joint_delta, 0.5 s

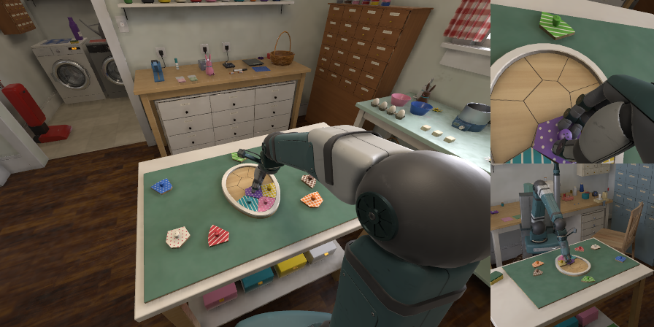R joints -13 7 116 36 37, 503 139 44, -24 31 -92, 90 -28 -33, 11, tips 16 32 125, 24 58 125, 7 58 124. Torso joints 474. Base. Camera 24 174 574, 75 0 -66, 0 -100 0

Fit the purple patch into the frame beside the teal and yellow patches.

R502497508499533489t500505498i500499499m500500500 B500500500
